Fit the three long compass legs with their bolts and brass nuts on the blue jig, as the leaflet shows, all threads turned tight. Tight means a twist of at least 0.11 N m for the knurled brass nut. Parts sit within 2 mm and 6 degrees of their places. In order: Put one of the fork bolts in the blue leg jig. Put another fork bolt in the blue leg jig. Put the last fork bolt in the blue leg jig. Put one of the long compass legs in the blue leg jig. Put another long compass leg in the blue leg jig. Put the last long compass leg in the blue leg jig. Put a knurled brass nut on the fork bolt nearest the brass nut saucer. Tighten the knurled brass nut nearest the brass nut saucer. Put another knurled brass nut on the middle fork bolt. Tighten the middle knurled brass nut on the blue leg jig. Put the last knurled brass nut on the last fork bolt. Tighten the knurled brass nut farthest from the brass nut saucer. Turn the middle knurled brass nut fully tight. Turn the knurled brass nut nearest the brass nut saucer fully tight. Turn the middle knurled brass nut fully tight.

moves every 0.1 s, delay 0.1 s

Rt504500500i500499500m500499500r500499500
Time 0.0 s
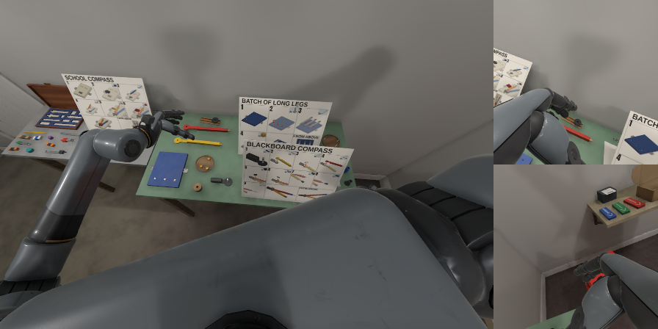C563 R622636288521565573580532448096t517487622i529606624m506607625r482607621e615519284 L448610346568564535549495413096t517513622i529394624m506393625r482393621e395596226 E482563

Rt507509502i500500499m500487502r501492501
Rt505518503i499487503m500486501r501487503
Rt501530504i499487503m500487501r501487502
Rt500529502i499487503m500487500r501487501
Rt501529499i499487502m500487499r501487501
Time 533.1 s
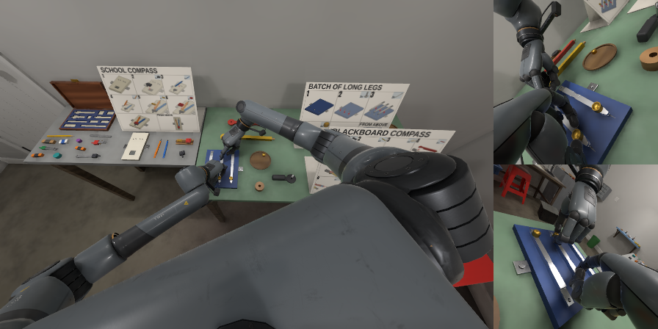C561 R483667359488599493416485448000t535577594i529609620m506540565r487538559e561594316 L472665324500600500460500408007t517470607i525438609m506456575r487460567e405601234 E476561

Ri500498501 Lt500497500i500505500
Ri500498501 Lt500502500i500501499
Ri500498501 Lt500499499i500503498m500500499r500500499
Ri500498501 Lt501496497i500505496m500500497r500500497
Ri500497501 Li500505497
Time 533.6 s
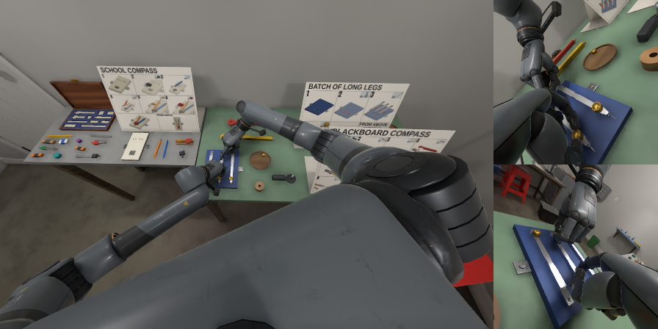C561 R483667359487599492416485448000t535577594i530610621m506540565r487538559e561594316 L472665324500600500460500408003t517468607i525442609m506456573r487460565e405601233 E476561

Ri500497501 L500500500500501500500i500503498m500500497r500500497
Ri500497501 L500500501500507500500i500505498m500500497r500500497
Ri500497501 L501500501500515500500t500496499m500500497r500500497
Ri500498501 L501500501500524500500m500500497r500500497
Ri500498501 L502501501499530500500
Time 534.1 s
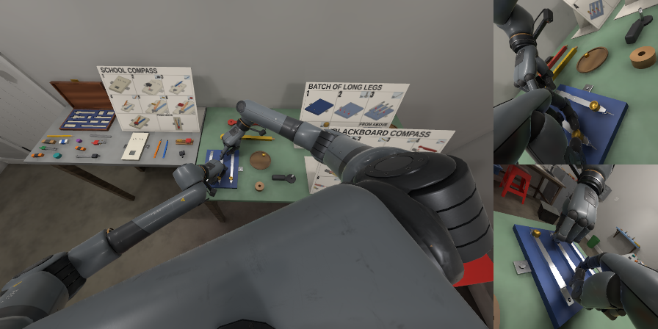C561 R483666359487599493416485448000t535577594i530610621m506540565r487538559e561594316 L472665325499600501442500419002t517468607i525442609m506456569r487460560e400596239 E476561

Ri500498501 L501501501499532499500t501494499i500505498m500500497r500499497
Ri500498500 L501500500499532499500t501493498i499506498m500500497
Ri500498500 L501500500499533500500i499506497m500500497
Ri500498500 L501501501499533500500m500499498r500499499e505467539
Ri500498501 L501501501499533500500
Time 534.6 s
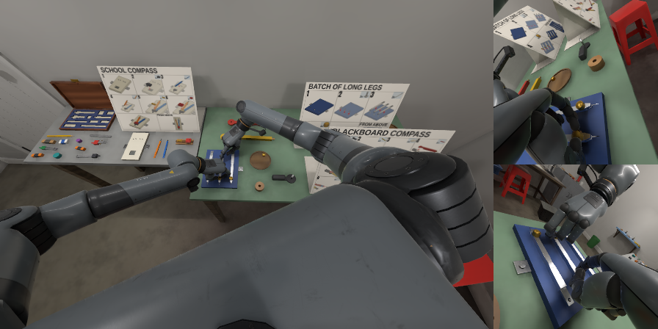C561 R483667359488599493416485448000t535577594i530610620m506540565r487538559e561594316 L473665324499600501406500466002t517468607i525443609m506456564r487459557e396576260 E476561

Ri500497501 L501501500499534500500m500499499r500499499
Ri500497501 L502500499499535500500
Ri500497501 L502500499499534499500
L502500499499534499500
Ri500497502 L502500499499535500500
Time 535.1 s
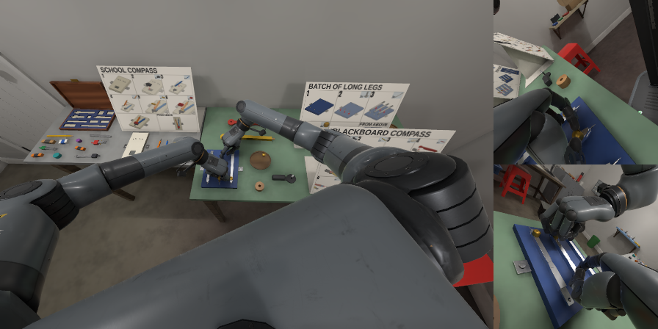C561 R483666359488599493416486448000t535577594i530610620m506540565r487538559e562594316 L473665324500600501402500522002t517468607i525443609m506455563r486458557e404575268 E476561

L502500499499535501500
Ri500497501 L502500499499534501500e530499520
Ri500497501 L501500499499534500500
Ri500497501 L501501499499534500500
Ri500497501 L501501498500534501500
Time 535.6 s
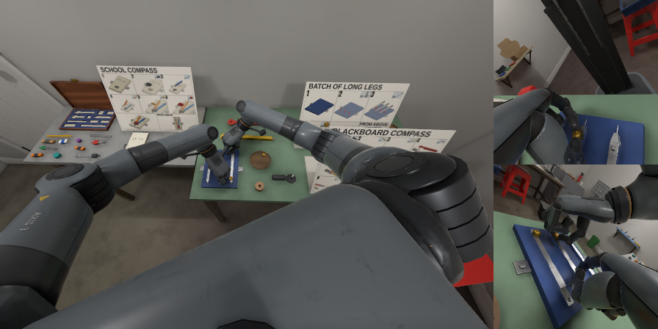C561 R483666359487599492416485448000t535577594i530610621m506540565r487538559e562594316 L474665323501600500439500579002t517468607i525442609m506455563r486458557e421576279 E476561

Ri500497501 L501501498500534501500e529496513
Ri500497501 L501501498500534501500
Ri500497501 L501501499500534501500
Ri500497501 L500501499499534501500
Ri500497501 L500501499499535500500
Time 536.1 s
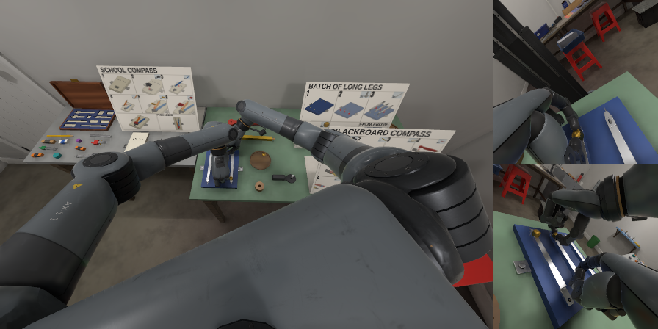C561 R483666359487599492416485448000t535577594i529610621m506540565r487538559e562594316 L474665323500600500498500600002t517467607i525442609m506455563r486458557e434575284 E476561

Ri500498501 L500501499500535500500e514495505
Ri500498501 L500501499501534501500
Ri500498501 L500501499500528501500
Ri500497501 L500501499500522501500
Ri500497501 L501501499500513500500
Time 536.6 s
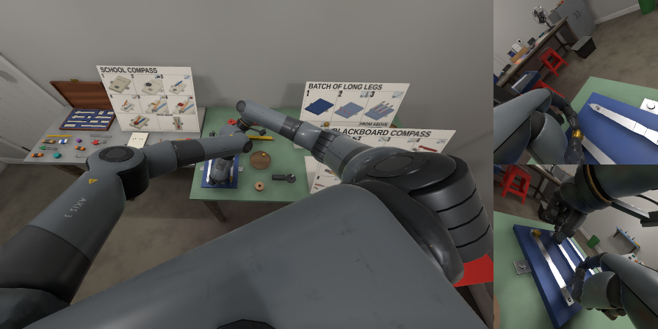C561 R483666359487599492416485448000t535577594i530610621m506540565r487538559e562594316 L473665322500600500550500586002t517467607i525442609m506455563r486458557e438572286 E476561

Ri500497501
Ri500497501
Ri500497501
Ri500498501 Lt501495498i500506497
Ri500498501 Lt500498499i500502499
Ri500498501 Lt500501500i500499500
Ri500497501 Lt500501500
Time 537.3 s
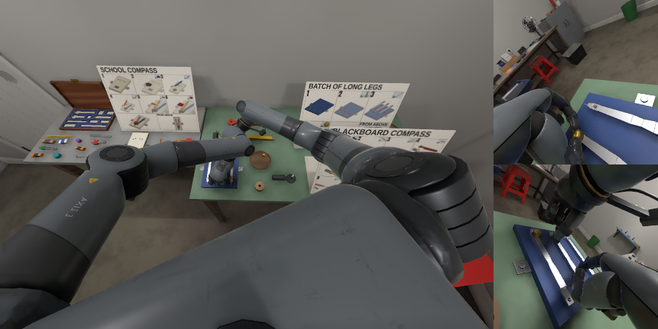C561 R483666359487599492416485448000t535577594i530610621m506540565r487538559e562594316 L473665322500600500554500584003t517468607i525442609m506455563r486458557e439572286 E476561

Ri500497501 Lt500502500i500498500
Ri500497501 Lt500503500i500498500
Ri500497501 Lt500504501i500496500
Ri500497501 Lt500502500
Ri500497501 L499500501500499500500i500497500m500501504r500501503
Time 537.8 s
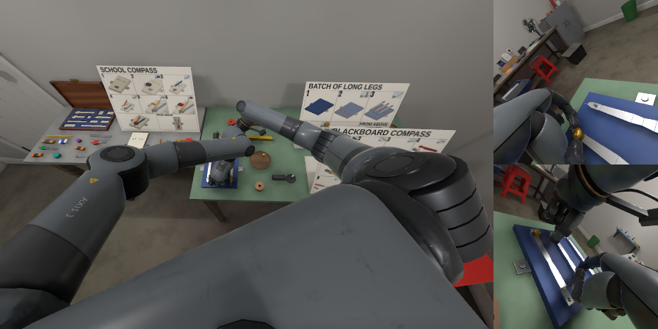C561 R483666359487599492416485448000t535577594i530610621m506540565r487538559e562594316 L473665322500600500554500584009t517472608i525437609m506455563r486458557e439572286 E476561

Ri500497501 L500499501500489500500t500499500m500501507r500502506
Ri500497501 L501498501500476500500m500502507r500502506
Ri500497501 L501498501500462500500m500500506r500501506e492504497
Ri500497501 L500499502500452500500m500500505r500500504
Ri500497501 L499500503500447500500r500500503e475503493
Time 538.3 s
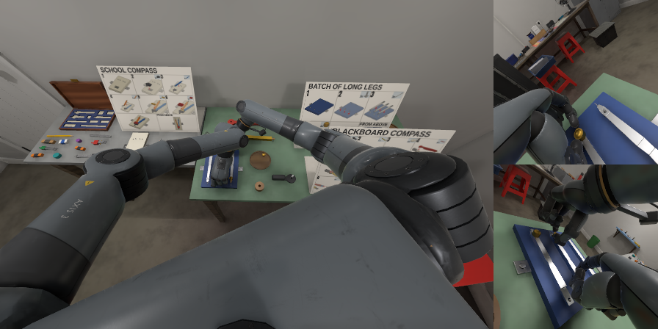C561 R483666359487599492416485448000t535577594i530610620m506540565r487538559e561594315 L474665322500600500504500600008t517471608i526436609m506456573r487460565e435575284 E476561

Ri500497501 L499500503500445500500
Ri500497501 L500500503500445500500r500500501
Ri500497501 L499500502500445499500e454503479
Ri500497501 L498500502501445499500
Ri500497501 L498500502501446499500
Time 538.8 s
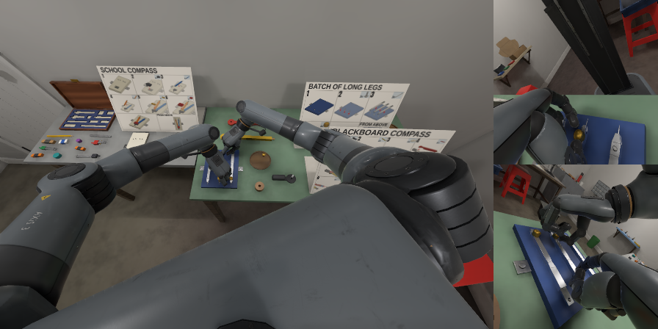C561 R483667359487599492416485448000t535577594i530610620m506540565r487538559e561594315 L474665324499600500417499556008t517471608i526436609m506456575r487460567e414576275 E476561

Ri500497501 L498499502501447499500e459496472
Ri500498501 L498500501501449500500
Ri500498501 L498500500501454500500
Ri500498501 L499500499501460499500e479505473
Ri500497501 L500500499501463498500e486522465
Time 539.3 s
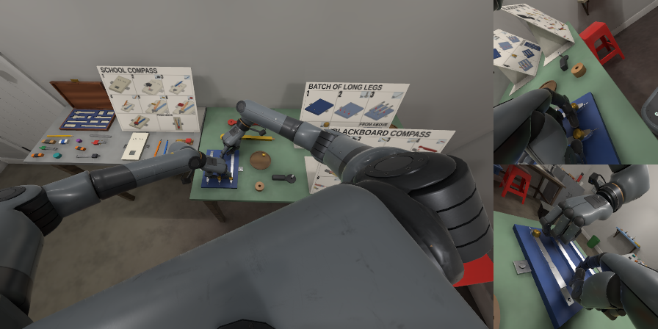C561 R483667359487599492416485448000t535577594i530610620m506540565r487538559e561594316 L472665325498600499404498471008t517471608i526436609m506456575r487460567e397574261 E476561

Ri500497501 L500501498501463499500
Ri500497501 L500500499501461500500
Ri500497501 L499500499502461500500
Ri500498501 L498501499502464500500
Ri500498501 L499501499502469501500
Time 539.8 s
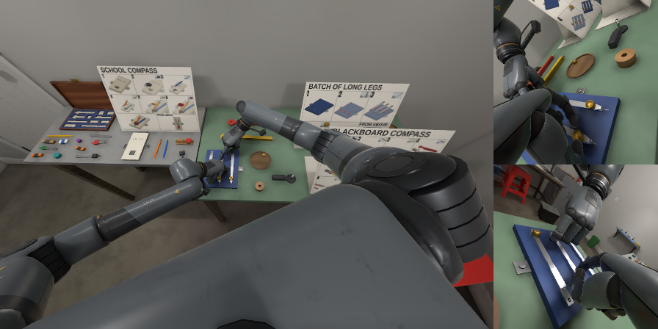C561 R483666359487599492416485448000t535577594i530610621m506540565r487538559e561594316 L472665324501600499445500416008t517471608i526436609m506456575r487460567e400595239 E476561

Ri500498501 L500501500501481501500
Ri500497501 L500500500
Ri500497501
Ri500497501
Ri500498501 Lt500498500i500503500
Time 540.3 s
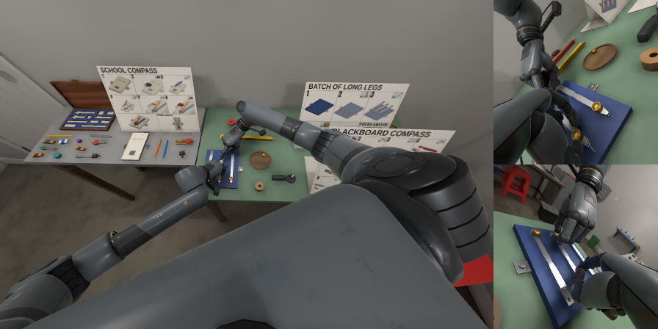C561 R483667359487599492416485448000t535577594i530610621m506540565r487538559e561594316 L472665324500600500460500408008t517471608i526436609m506456575r487460567e404600234 E476561

Ri500498501 Lt500496500i500505500
Ri500498501 Li500505500
Ri500497501 Li500505500
Ri500497501 Lt500503500i499505500
Ri500497501 Lt500500499i500502499
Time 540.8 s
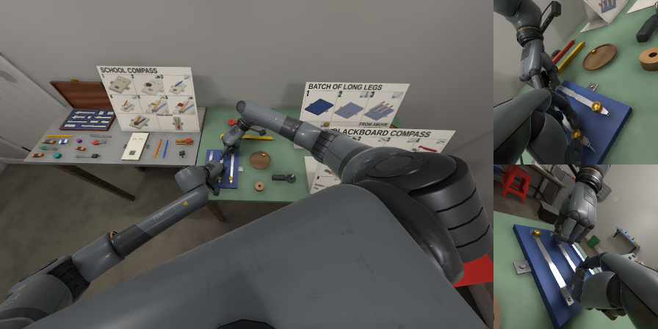C561 R483666359487599492416485448000t535577594i530610621m506540565r487538559e561594316 L472665324500600500460500408003t517468608i525441610m506456575r487460567e404600235 E476561

Ri500497501 Lt501497498i500503497m500500498r500500498
Ri500497501 Lt501495498m500500497r500500497
Ri500497501 L500500500500501500500t500498499i500501499m500500497
Ri500497501 L500500501500508500500t500497499i500503499m500500497r500500497
Ri500498501 L501500501500516500500t500497500m500500497r500500497
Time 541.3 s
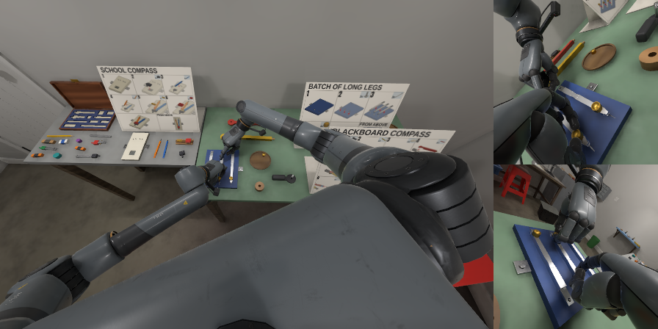C561 R483666359487599492416485448000t535577594i529610621m506540565r487538559e561594316 L472665324500600500456500410003t517468607i525442609m506456571r487460563e403599236 E476561

Ri500498501 L501500501500524500500m500500497r500500497
Ri500498501 L501500501500530500500t501496499i500504498m500500497r500499497
Ri500497501 L502500501499532499500m500500497
Ri500497501 L502500501499532499500t501495498i500505497m500500497r500499498
Ri500498501 L501500501499532499500m500500497r500499498
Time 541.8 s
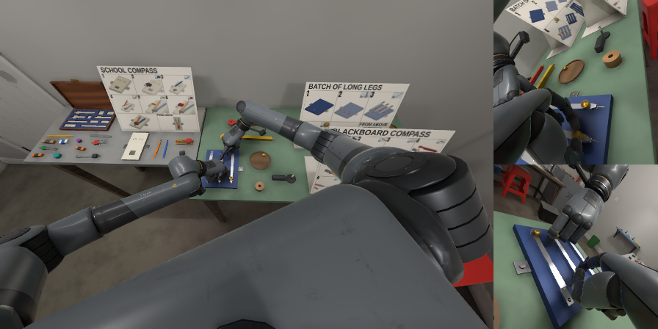C561 R483666359488599493416485448000t535577594i529610621m506540565r487538559e562594316 L473665324500600500416500445002t517468607i525443609m506456566r487459559e396582253 E476561

Ri501498501 L500500501499532500500t501494498i500506497m500499498r500499498e506466539
Ri501498501 L501500501499533500500m500499498
Ri500497501 L502500500499534500500r500499499
Ri500497501 L502500500499535499500
Ri500497501 L502500499499535499500
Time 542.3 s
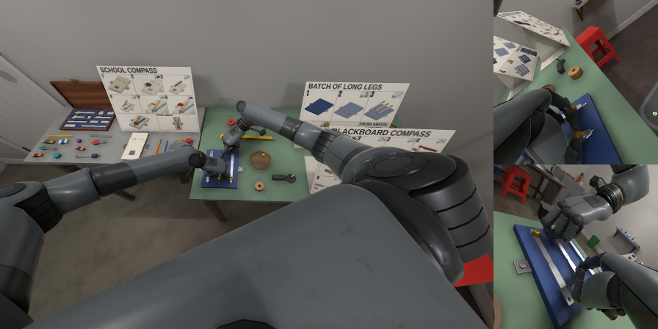C561 R483666359487599493416485448000t535577594i530610621m506540565r487538559e561594316 L473665324499600501400499497002t518468607i525443609m506455563r486457557e399572266 E476561

Ri500497501 L502500499499535500500
Ri501498501 L502500499499535500500
Ri501498501 L502500499499534500500e529501520
Ri500497501 L502500499500534500500
Ri500497500 L502500499500535500500t500493498i499507497
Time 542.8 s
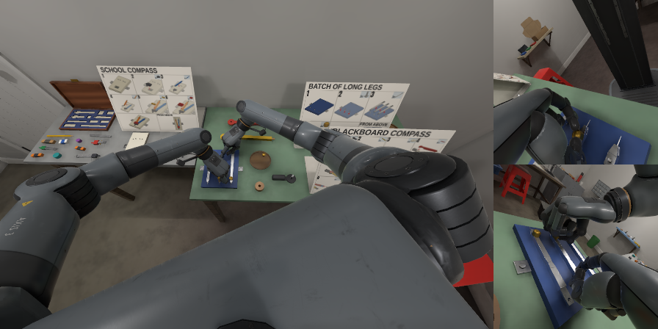C561 R483666359488599492416485448000t535577594i530610621m506540565r487538559e562594316 L474665324500600500418500557002t518468607i525443609m506455563r486457557e412575274 E476561

Ri500497500 L502500499499535501500
Ri501498501 L501501498499534501500
Ri501498501 L501501498500534501500e529497513
Ri500496501 L501501498500534501500
Ri500497501 L501501498500535500500
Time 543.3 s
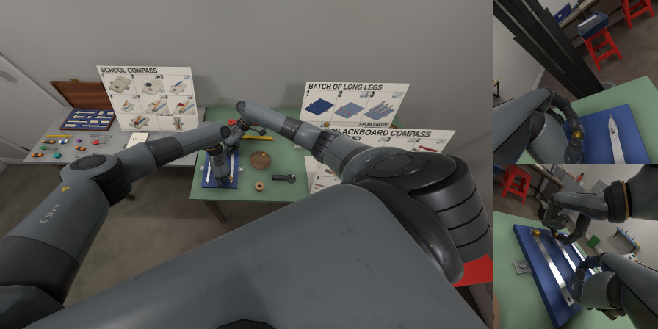C561 R483666359488599493416486448000t535577594i530610620m506540565r487538559e561594316 L474665323500600501468500595002t517467607i525443610m506455563r486457557e427575282 E476561

Ri500497501 L501501499500535500500
Ri500497502 L500501499500535501500e520496506
Ri500496502 L500501499500534501500
Ri500497502 L500501499500533501500
Ri500497501 L500501499500528501500
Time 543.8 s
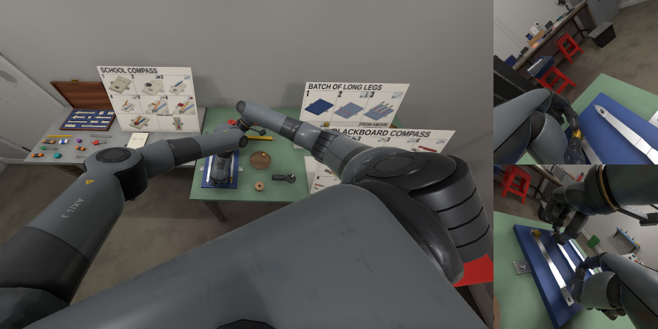C561 R483667359487599493416485448000t535577594i530610621m506540565r487538559e561594316 L473665322501600500530500595002t517467607i525442610m506455563r486457557e437573285 E476561

Ri500497501 L500501499500521500500i499508495
Ri501498501 L501501499500512500500
Ri500497501
Ri500497501 L501501500
Ri501498501
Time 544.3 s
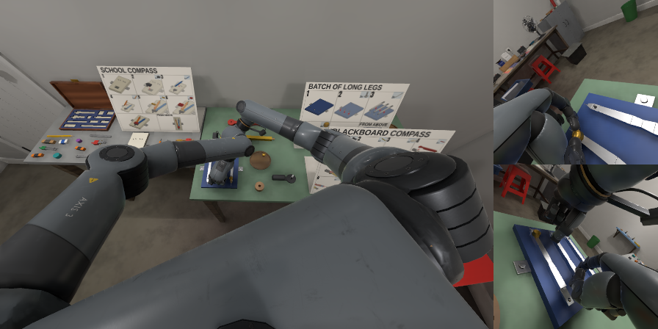C561 R483666359487599492416485448000t535577594i530610621m506540565r487538559e561594316 L473665322500600500553500585002t517467607i525442609m506455563r486457557e438572286 E476561

Ri501497501 Lt501495498i500506496
Ri500497501 Lt500498499i500502499
Ri501498500 Lt500501500i500499500
Ri501497500 Lt500502500i500499500
Ri501497501 Lt500502500i500498500
Ri500497501 Lt500503500i500498500
Ri500496502 Lt500504500i500496500
Ri500497501 Lt500502500i500496500
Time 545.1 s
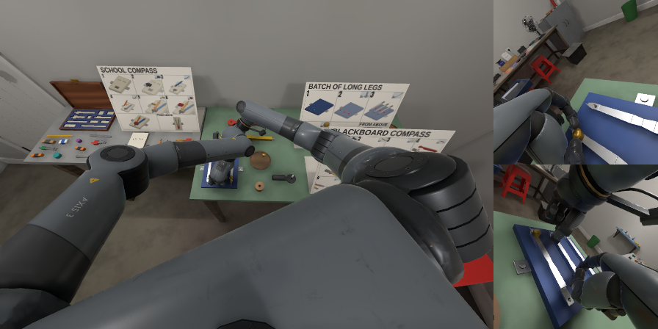C561 R483667359488599492416485448000t535577594i530610620m506540565r487538559e561594316 L473666322500600500553500585006t517470607i525439610m506455563r486457557e439572286 E476561

Ri500497501 Lm500501503r500501502
Ri500497501 Lm500501507r500502506
Ri500497501 L500500500500498500500m500502507r500503507
Ri500497502 L500499501500488500500i500500499m500500506r500501506
Ri500497502 L500499501500475500500m500499505r500500504e498502500
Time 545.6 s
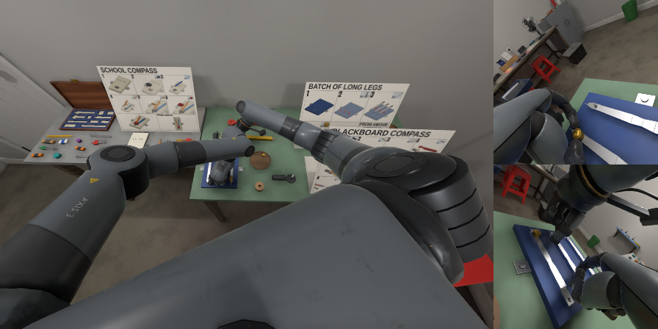C561 R483667359488599492416485448000t535577594i530610620m506540565r487538559e561594316 L473665322500600500551500586008t517471607i525436610m506457570r487460563e439573286 E476561

Ri500497501 L501499501500461500500
Ri501497501 L501499502500451500500r500500502
Ri501497501 L500500503500446500500m500500501e473505492
Ri500497501 L499500503500445499500
Ri500497501 L499499503500446499500e457502484
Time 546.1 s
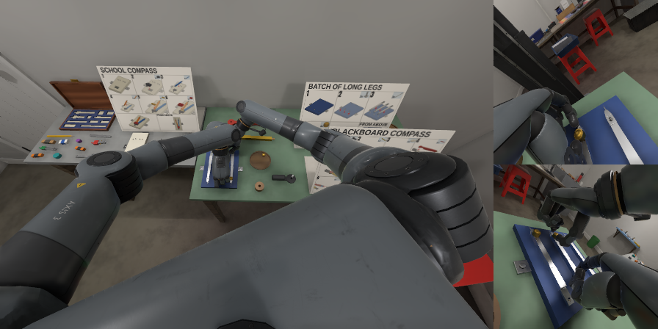C561 R483666359487599492416485448000t535577594i530610621m506540565r487538559e561594315 L474665323499600501481499598009t517472607i526436609m506456574r487460567e432574283 E476561

Ri500497501 L498500502500446499500
Ri500497501 L498500502500445499500e453500474
Ri500497501 L498499502500445499500
Ri500497501 L498500501501448500500
Ri500497501 L497501500501450500500e465490476
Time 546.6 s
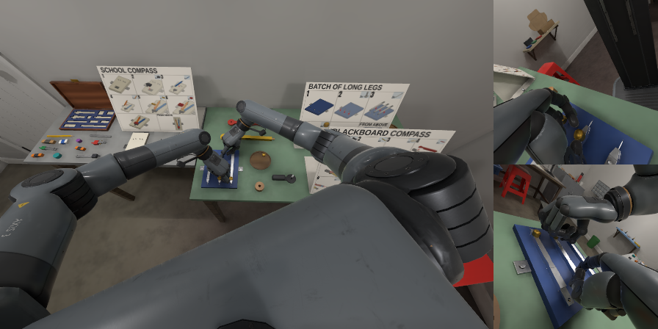C561 R483667359487599492416485448000t535577594i530610621m506540565r487538559e561594316 L473665324499600499404499526009t517472607i526436609m506456575r487460567e405575269 E476561

Ri500497501 L498500500501455499500
Ri501497501 L499500500501461499500e479503475
Ri501497501 L500500499501464499500e485522466
Ri501497501 L500500498501464499500
Ri500497501 L500500498502462500500
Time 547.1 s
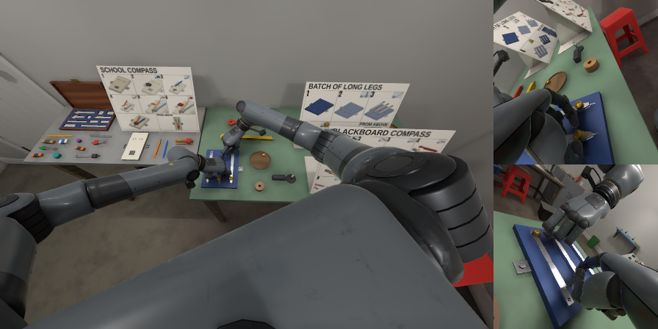C561 R483666359487599492416485448000t535577594i530610620m506540565r487538559e561594315 L472665324499600499410499457009t517472607i526436609m506456575r487460567e396576258 E476561

Ri500497501 L499501499502461500500
Ri501497501 L498501500502463500500
Ri501497501 L498501500501469501500
Ri501498501 L499500500501482501500
Ri501498501 L500500500501493501500
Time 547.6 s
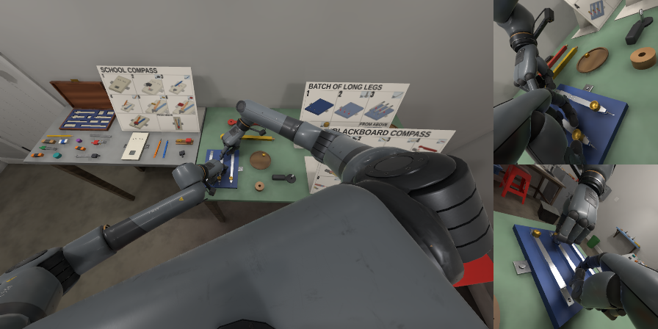C561 R483666359487599492416485448000t535577594i529610620m506540565r487538559e561594316 L472665324501600499458499409009t517472607i526436609m506456575r487460567e403599236 E476561

Ri501497501
Ri500497501
Ri500497501 Lt501498500i500502500
Ri501497501 Lt500495500i499505500
Ri501497502
